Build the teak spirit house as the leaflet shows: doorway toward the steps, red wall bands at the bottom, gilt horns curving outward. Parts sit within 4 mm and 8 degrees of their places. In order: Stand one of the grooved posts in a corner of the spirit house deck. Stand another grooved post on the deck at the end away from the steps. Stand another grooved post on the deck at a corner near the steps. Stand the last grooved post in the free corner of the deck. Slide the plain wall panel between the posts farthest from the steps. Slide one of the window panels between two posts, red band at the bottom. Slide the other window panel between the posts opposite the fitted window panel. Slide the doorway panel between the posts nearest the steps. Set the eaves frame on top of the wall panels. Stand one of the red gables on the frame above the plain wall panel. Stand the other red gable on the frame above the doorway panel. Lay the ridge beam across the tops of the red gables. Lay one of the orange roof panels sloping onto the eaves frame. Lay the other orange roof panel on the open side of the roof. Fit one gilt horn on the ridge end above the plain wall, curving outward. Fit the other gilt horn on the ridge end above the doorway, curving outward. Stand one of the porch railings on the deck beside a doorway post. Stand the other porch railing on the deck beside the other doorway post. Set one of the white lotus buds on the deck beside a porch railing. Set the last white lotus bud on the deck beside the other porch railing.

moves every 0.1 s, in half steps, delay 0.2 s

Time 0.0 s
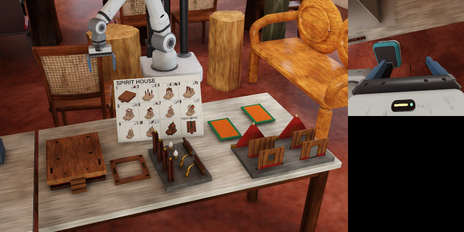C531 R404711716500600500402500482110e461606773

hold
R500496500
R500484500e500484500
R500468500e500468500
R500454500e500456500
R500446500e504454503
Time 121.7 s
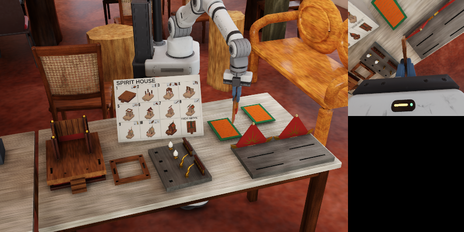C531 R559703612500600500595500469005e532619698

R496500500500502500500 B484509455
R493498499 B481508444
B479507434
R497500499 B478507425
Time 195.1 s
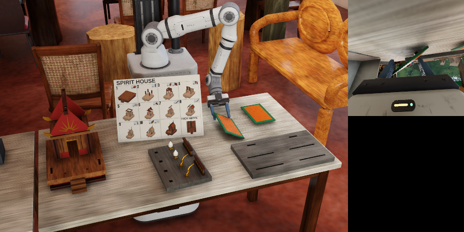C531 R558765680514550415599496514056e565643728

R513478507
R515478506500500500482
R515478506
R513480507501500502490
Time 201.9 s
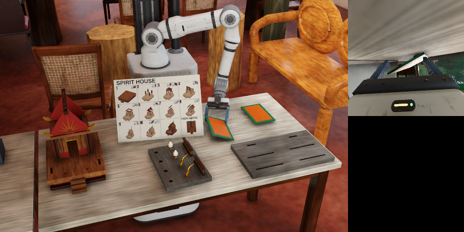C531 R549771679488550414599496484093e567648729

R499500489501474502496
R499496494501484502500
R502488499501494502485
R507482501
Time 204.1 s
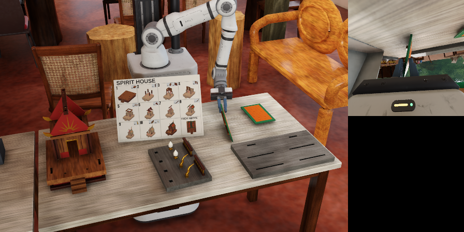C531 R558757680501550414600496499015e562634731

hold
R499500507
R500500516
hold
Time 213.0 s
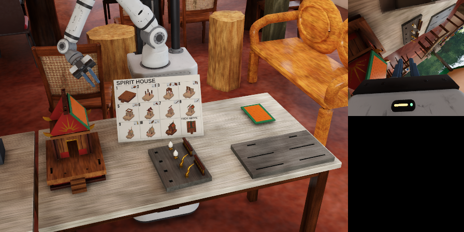C531 R414698652561559447579448533017e426590714

R615496511515478515500
R613502507515478515500
R614504504514480517500
R612508501512482518500
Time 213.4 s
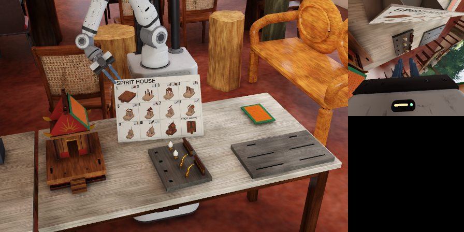C531 R441698655561571466578453541017e443583715

R612512501511484517500
R610516497510486518500
R609518496508488519500
R609518496506490519500
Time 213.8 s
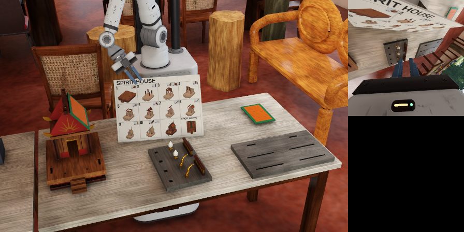C531 R464701654554582478579460546017e457579717

R609522496503494519500
R607524497502496517500
R608526498501496518500
R608526503498498517500
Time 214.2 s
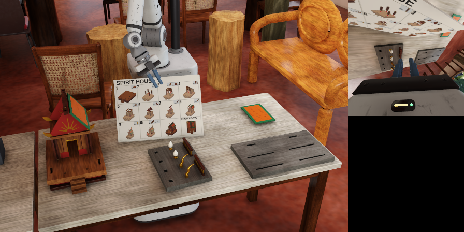C531 R487705653543589483582470549017e467578717

R607528508497498515500
R604530512494500515500
R605532514494500515500
R606532520491502514500
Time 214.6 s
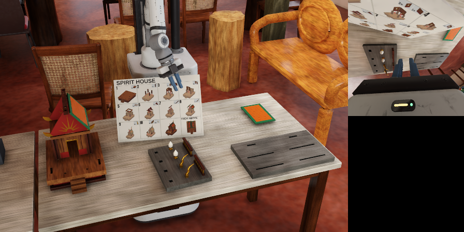C531 R507711655533593482584480551017e477578715

R605532525489502513500
R600532530485502510500
R599534535482500510500
R597534541481500508500
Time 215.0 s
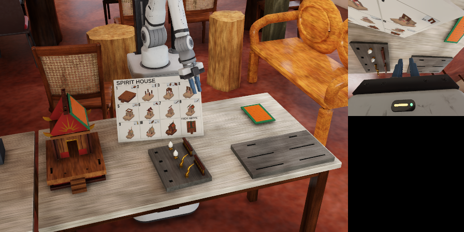C531 R531719661523593472586494551017e491581713

R596534543481500506540
R596534548479498502540
R594534552477496499540
R589534556476494497540
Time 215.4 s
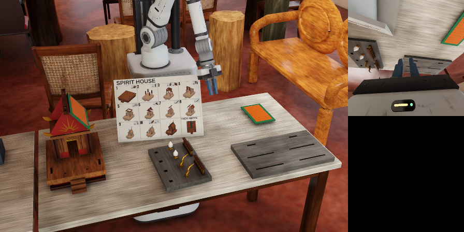C531 R551727670519589459585506552023e509586714

R587536560474494494540
R584538564475492491540
R583540569475490488540
R579540571477488487538
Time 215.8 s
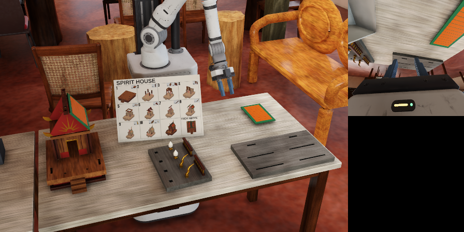C531 R567733681524581446583512554055e530596722

R576542573478488485500
R572544575481486481500
R569548577482484480500
R563554579485484481500
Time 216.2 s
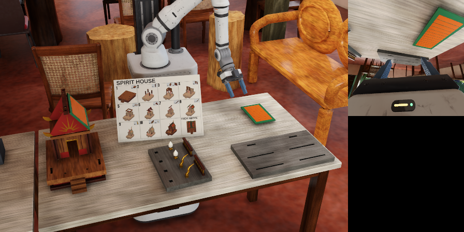C531 R583742696537568436580512559091e548610736

R559556580487484480500
R553558576489484479500
R543556568492486481500
R526552545495490487500
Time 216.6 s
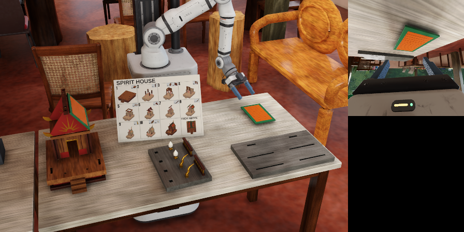C531 R597755715555553435574506567093e560628751

R511542521499494494500
R503526505
R501508502
hold
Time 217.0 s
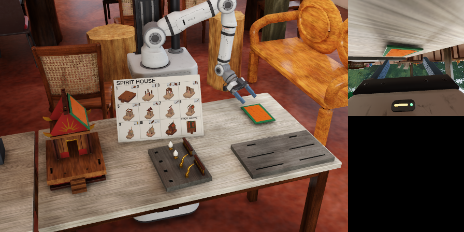C531 R599763719559550437571504570093e564640757

hold
hold
R502500492
R505502484498502501500
R504512486
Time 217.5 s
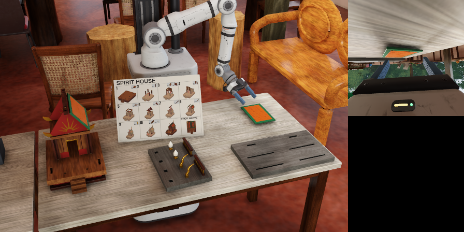C531 R599763719559550437571504570093e564640757

R502524495
R500526500
R500524500
R500520500
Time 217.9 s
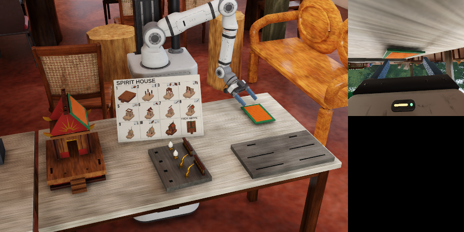C531 R600766717558550436572505569093e566644756

R497516499
R497512499500502500500
R498508496502508499500
R503506494502516499500
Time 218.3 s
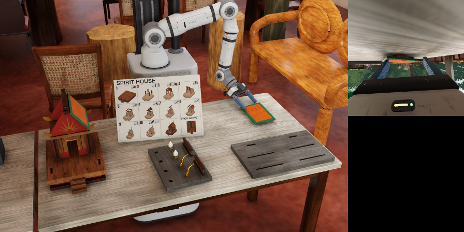C531 R600770717558550436572505569093e567647756

R507504492500526500500
R509502491500530500500
R509502491502530499500
R506502490502530499500
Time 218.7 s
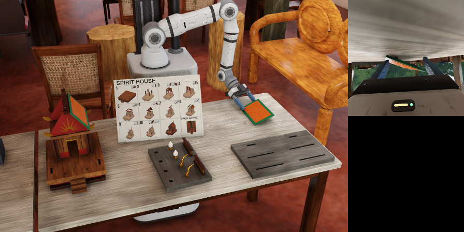C531 R600770715549549428581505558093e567648758

R504502491502526499496
R502496495502516499500
R498488496502506499486
R492480498
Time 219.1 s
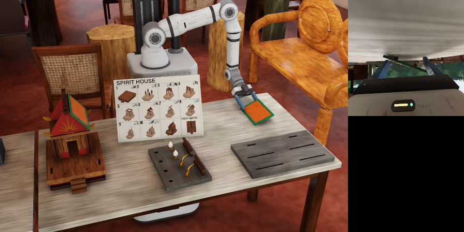C531 R601770713533550420591505541089e567649759

R487478498502500499485
R486478499
R487476498500500500483
R485476497
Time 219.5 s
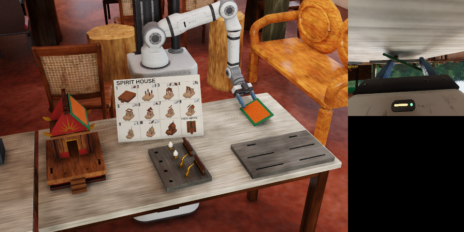C531 R599767713533550420591504541065e566644759

R485476497500500500483
R483478498
R486478499500500500482
R486480499
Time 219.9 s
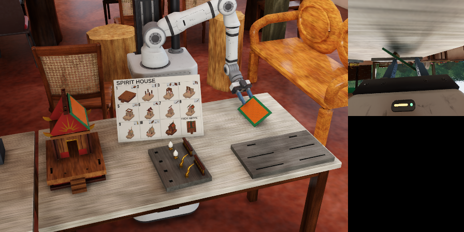C531 R596762713533550420591504541040e564639758

R485480497500500500490
R485484497500500500490
R487490498
R493496499500500500497
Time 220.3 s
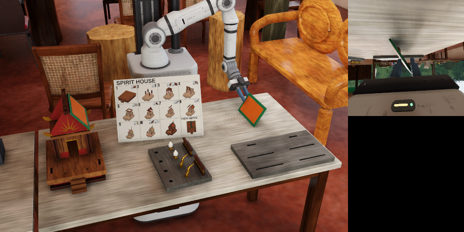C531 R593758712533550420591505541019e562635758

hold
hold
R500500500499500498496
hold
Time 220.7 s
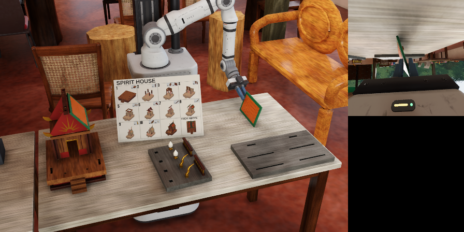C531 R592757712533550420591505541014e562634758

R501502502500500500497
hold
R501500502502500499503
R497500506
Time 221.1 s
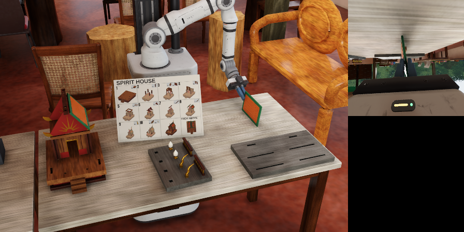C531 R592757712533549420591505541006e562635759

R493500513
R495500512
hold
hold
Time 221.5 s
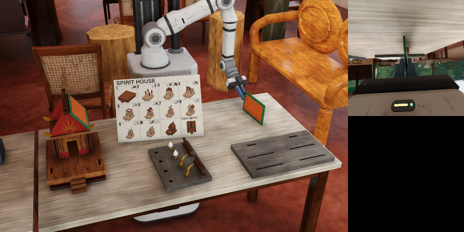C531 R591757714534550420591504541009e562634760

R499500498500500500491
hold
hold
hold
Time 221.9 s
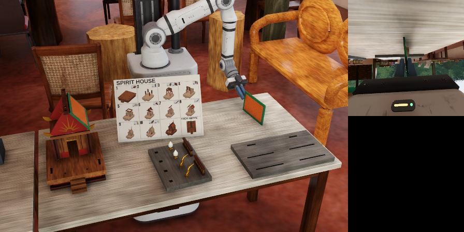C531 R591757714534550420591504541006e562634760

hold
hold
R500478500
R499456498500502500500
R497440486503510496500
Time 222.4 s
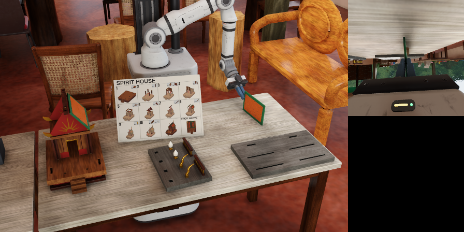C531 R591755714534550420591504541005e561633760

R493440470506518490500
R490440456509526486500
R483442448509532484500
R480444447511534483500
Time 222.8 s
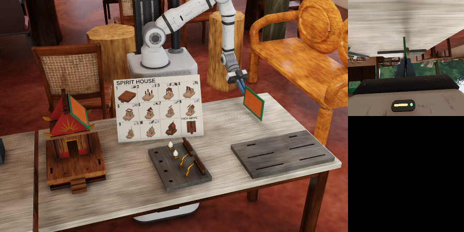C531 R589743709527552419595497530005e555621755

R478446446511534483500
R476448447511534483500
R472448449509534484500
R472450452511534483500
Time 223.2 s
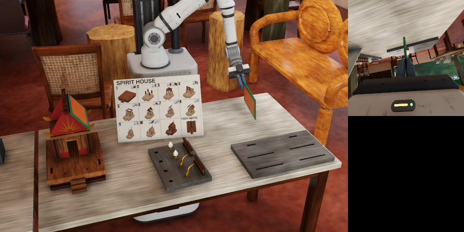C531 R586733699515556418599485508005e548610745

R471452454511534483500
R467454456510534481500
R466456457508534482500
R464458458510534481500
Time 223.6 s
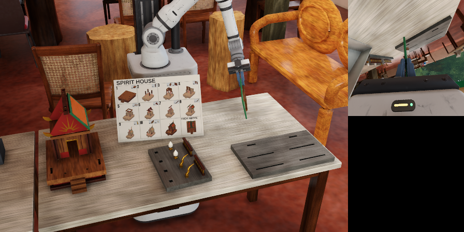C531 R579723689503562422595473482005e539600737

R465458460510532481500
R463460461510532481500
R462462464510532481500
R460464465508534482500
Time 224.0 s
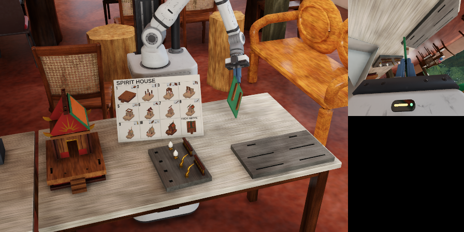C531 R572714680493568427583463458005e528593732

R460464465508534482500
R461464466509532479500
R461466469509532479500
R459468470507534480500
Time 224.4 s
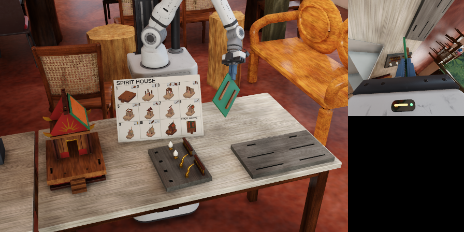C531 R563706672487576436561456435005e518587728

R460468472507534480500
R460468472507532480500
R460470472507532480500
R461472474506532481500
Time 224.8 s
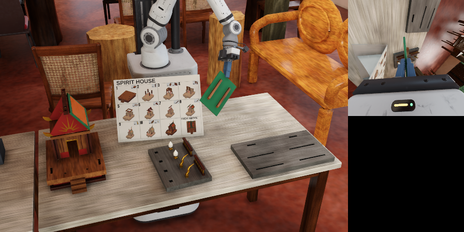C531 R555700666484581444540453421005e507582726

R461472474506534481500
R459472474507534480500
R457472475507532480500
R459474474505532479500
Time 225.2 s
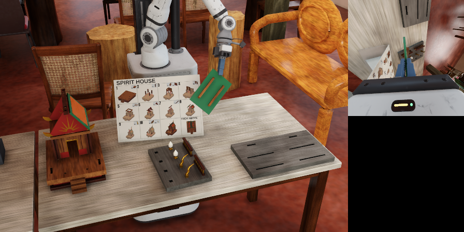C531 R546694660484587453509454411005e498579726

R459474474505534479500
R457476475506534481500
R458476477506534481500
R458476477505532479500
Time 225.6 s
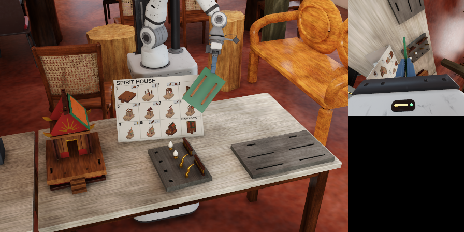C531 R537689655488591461481459411005e490577727

R458476477505532479500
R455476476503534480500
R455478476504534482500
R455478476504534482500
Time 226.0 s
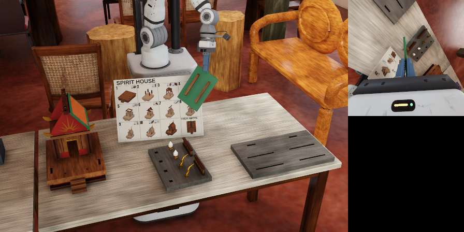C531 R529685651493594466457467416005e483576729

R455480476505534479500
R454480477505534479500
R454480477503534480500
R454480477503534480500
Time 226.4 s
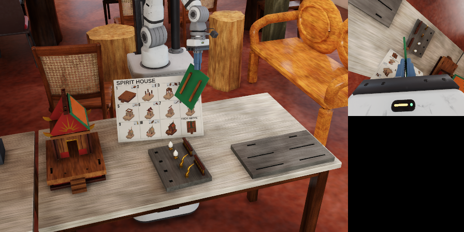C531 R520681646499596471434478429005e478575731

R452480478503534480500
R450482479503534480500
R450482479503534480500
R449482477503534480500
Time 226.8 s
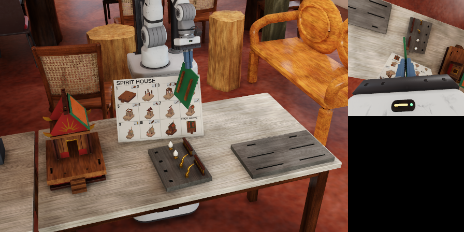C531 R508676641507596473414492450005e475575733

R449484477503534480500
R448484480503534480500
R447484481503534480500
R446484479502532478500
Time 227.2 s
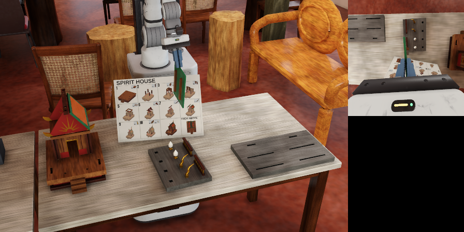C531 R499673637514595472405505470005e473575734

R446484479500532479500
R444484480500534479500
R442484481500534479500
R441486479501532477500
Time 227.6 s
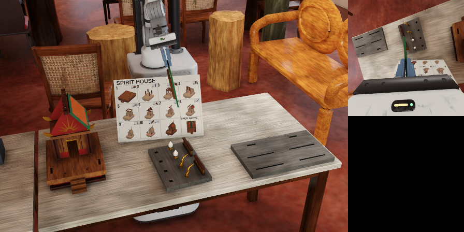C531 R488670632522593469402521493005e471575735

R439488480501532477500
R439486480499534478500
R439486483498532479500
R437486484498532479500
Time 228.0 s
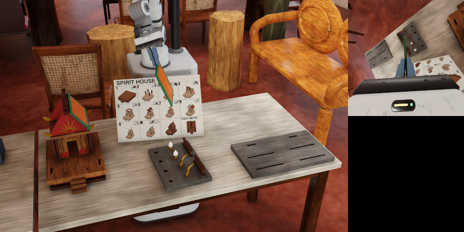C531 R474667628530588463410539519005e470575733

R433488482499532478500
R431488482498532476500
R430488483497532477500
R427488487495532478500
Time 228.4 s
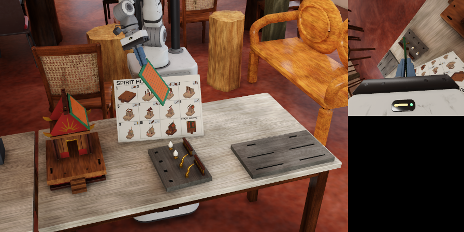C531 R462665625534583455422551536005e467575731

R425490488494532476500
R424492489494532476500
R421492488494532476500
R420494491494532476500
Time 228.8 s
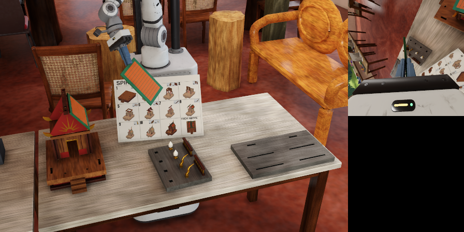C531 R446662622536575444442565549005e463576728

R418496492494532476500
R417498495492530477500
R414500496492530477500
R413504499492532477500
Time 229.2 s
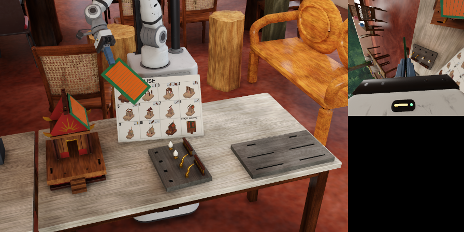C531 R429661620534566433467575557005e457577724

R419506501492530477500
R448504501494518485500
R479500500
hold
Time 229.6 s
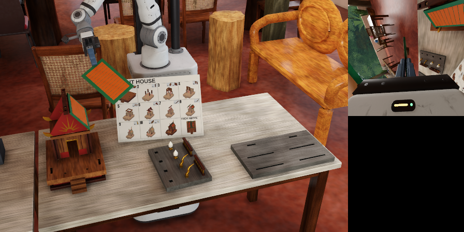C531 R412662620529556423492582557005e450579721

R503498501500500500500
hold
R494500501501502497500
R462506502496512488500
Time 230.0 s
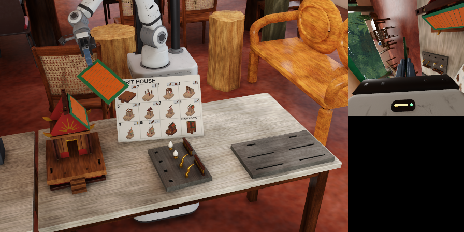C531 R411662620529556422493582557005e450579721

R429512504494524481500
R409520508493530474500
R408526511493530474500
R411532512491530475500
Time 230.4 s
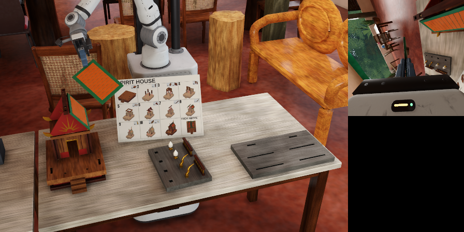C531 R401664621525552418507583555005e443581719

R412538514493530474500
R413546515495530473500
R418552517495530473500
R423562517496530472500
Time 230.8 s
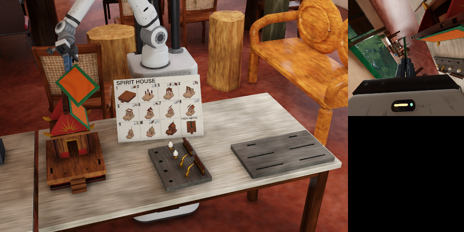C531 R383671623515543411534582546005e431587715

R427570517496528472500
R433580518498528471500
R440588519500526470500
R451590515500524470500
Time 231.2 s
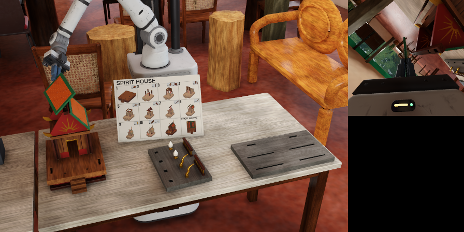C531 R367685627505539408558574534005e418595712

R464588513499520473500
R488570511501514481500
R508546511
R515520506501502497500
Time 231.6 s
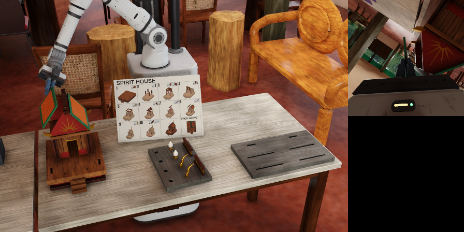C531 R357704630498539408577560524005e407606709

hold
hold
hold
R501498502
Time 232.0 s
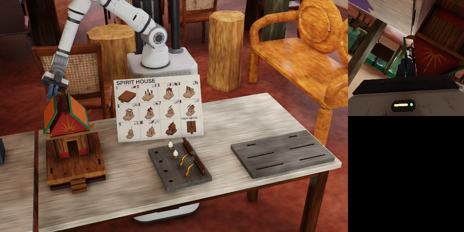C531 R359708631497540408578558523005e406606708

hold
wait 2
R510502501498502501500
R518506504
R523508506498502501500
